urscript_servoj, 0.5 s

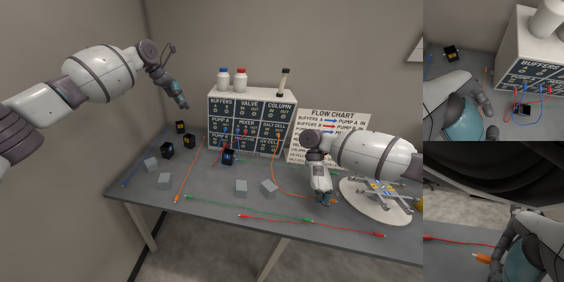R joints 99 62 -88 88 103 -111 -114, 567 -485 853, -16 -32 -93, -87 50 -2, 0, tips 25 49 133, 28 67 135, 9 56 79. L joints 116 29 -74 66 100 -84 55, 868 55 1136, -50 -53 -69, -82 2 58, 7, tips 24 -39 133, 26 -78 135, 9 -54 93. Torso joints 442. Base. Camera 223 -6 1414, 81 -6 -58, -7 -100 0
servoj([1.7293, 1.0818, -1.5334, 1.5396, 1.7948, -1.9389, -1.9933]) # right
rq_move(255) # right
set_thumb([0.025, 0.049, 0.133]) # right
set_index([0.028, 0.067, 0.135]) # right
set_middle([0.009, 0.056, 0.079]) # right
servoj([2.0209, 0.5079, -1.2877, 1.1469, 1.7442, -1.4643, 0.9637]) # left
rq_move(240) # left
set_thumb([0.024, -0.039, 0.133]) # left
set_index([0.026, -0.078, 0.135]) # left
set_middle([0.009, -0.054, 0.093]) # left
set_torso([0.442])
set_base([0.000, 0.000, 0.0000])

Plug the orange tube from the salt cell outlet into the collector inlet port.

servoj([1.9280, 1.1012, -1.5464, 1.6609, 1.7456, -1.9455, -2.1242]) # right
set_thumb([0.026, 0.060, 0.128]) # right
set_index([0.030, 0.056, 0.129]) # right
servoj([2.0216, 0.5071, -1.2878, 1.1461, 1.7440, -1.4648, 0.9639]) # left
set_middle([0.009, -0.054, 0.092]) # left
set_base([0.000, 0.000, 0.0002])
